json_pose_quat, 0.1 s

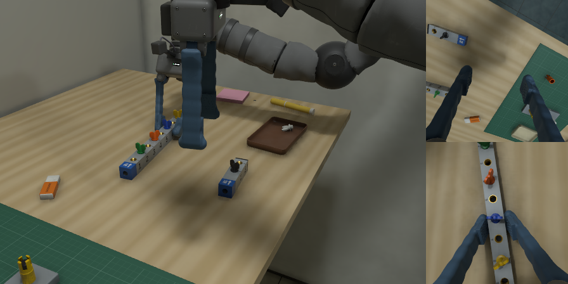R 653 -317 820, 23 45 -86, 88 -47 0, 24. L 624 13 982, 0 0 -100, 33 94 0, 80. Camera 686 507 1207, -14 -88 -46, -99 15 1
{"right": {"position": [0.653, -0.317, 0.820], "rotation": [0.135, -0.828, -0.497, -0.223], "gripper": 0.024}, "left": {"position": [0.624, 0.013, 0.982], "rotation": [0.000, 0.168, 0.986, 0.001], "gripper": 0.080}}

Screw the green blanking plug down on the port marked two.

{"right": {"gripper": 0.044}}
